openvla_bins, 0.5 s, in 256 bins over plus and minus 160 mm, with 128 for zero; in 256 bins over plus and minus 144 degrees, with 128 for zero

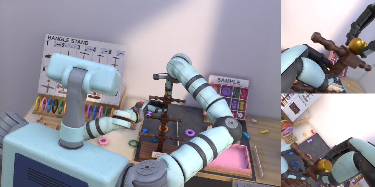R 110 2 1401, -9 85 52, 4 -52 85, 19, tips 11 22 104, 18 54 105, 3 53 105. L 99 61 1439, 98 15 13, 3 55 -83, 7, tips 15 -28 104, 19 -48 105, 2 -48 105. Base. Camera 1801, 9 -84 -53

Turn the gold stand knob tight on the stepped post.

128 128 129 123 175 157 14 128 128 128 128 128 128 128 128 128 128 128 128 128 128 128 0 128 128 128 128 128 128 128 128 128 128 128 128
